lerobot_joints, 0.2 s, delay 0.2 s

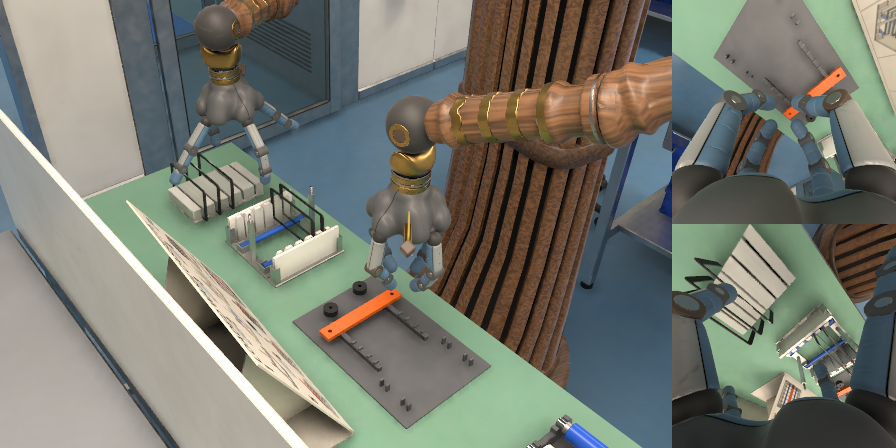R joints 64 33 -100 107 35 -101 -56, 525 -172 146, -6 0 -100, -17 98 1, 166, tips 0 -93 179, 143 0 160, 0 93 179, -146 0 158. L joints 70 73 -133 122 50 -67 -103, 428 297 148, 0 0 -100, 98 18 0, 37, tips 0 28 179, 28 0 179, 0 -28 178, -28 0 179. Torso joints 602. Base. Camera 945 1001 928, -38 -69 -62, -87 49 0
{"right_j1.pos": 64.4, "right_j2.pos": 33.1, "right_j3.pos": -100.0, "right_j4.pos": 106.9, "right_j5.pos": 34.9, "right_j6.pos": -101.1, "right_j7.pos": -56.5, "right_grip.pos": 85, "right_thumb_x.pos": 0.0, "right_thumb_y.pos": -92.8, "right_thumb_z.pos": 178.8, "right_index_x.pos": 143.3, "right_index_y.pos": -0.1, "right_index_z.pos": 160.0, "right_middle_x.pos": -0.1, "right_middle_y.pos": 92.6, "right_middle_z.pos": 179.1, "right_ring_x.pos": -145.6, "right_ring_y.pos": 0.0, "right_ring_z.pos": 157.8, "left_j1.pos": 70.0, "left_j2.pos": 72.7, "left_j3.pos": -132.7, "left_j4.pos": 121.6, "left_j5.pos": 49.9, "left_j6.pos": -66.5, "left_j7.pos": -102.7, "left_grip.pos": 19, "left_thumb_x.pos": 0.0, "left_thumb_y.pos": 28.4, "left_thumb_z.pos": 178.8, "left_index_x.pos": 28.3, "left_index_y.pos": -0.2, "left_index_z.pos": 178.7, "left_middle_x.pos": 0.1, "left_middle_y.pos": -28.3, "left_middle_z.pos": 178.3, "left_ring_x.pos": -28.4, "left_ring_y.pos": 0.3, "left_ring_z.pos": 178.6, "t1.pos": 602.3, "forward.pos": 0.0, "left.pos": 0.0, "turn_left.pos": 0.0}

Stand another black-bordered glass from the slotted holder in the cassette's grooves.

{"right_j1.pos": 60.5, "right_j2.pos": 36.8, "right_j3.pos": -93.6, "right_j4.pos": 94.5, "right_j5.pos": 41.6, "right_j6.pos": -101.5, "right_j7.pos": -64.0, "right_grip.pos": 85, "right_thumb_x.pos": 0.0, "right_thumb_y.pos": -92.4, "right_thumb_z.pos": 178.7, "right_index_x.pos": 146.8, "right_index_y.pos": -0.1, "right_index_z.pos": 156.5, "right_middle_x.pos": -0.1, "right_middle_y.pos": 92.3, "right_middle_z.pos": 179.0, "right_ring_x.pos": -145.7, "right_ring_y.pos": 0.0, "right_ring_z.pos": 158.4, "left_j1.pos": 70.0, "left_j2.pos": 72.7, "left_j3.pos": -132.7, "left_j4.pos": 121.7, "left_j5.pos": 49.9, "left_j6.pos": -66.5, "left_j7.pos": -102.6, "left_grip.pos": 19, "left_thumb_x.pos": 0.0, "left_thumb_y.pos": 28.2, "left_thumb_z.pos": 178.8, "left_index_x.pos": 27.5, "left_index_y.pos": -0.3, "left_index_z.pos": 178.4, "left_middle_x.pos": 0.4, "left_middle_y.pos": -28.1, "left_middle_z.pos": 178.2, "left_ring_x.pos": -28.6, "left_ring_y.pos": 0.4, "left_ring_z.pos": 178.6, "t1.pos": 602.3, "forward.pos": -0.1, "left.pos": 0.1, "turn_left.pos": 0.0}
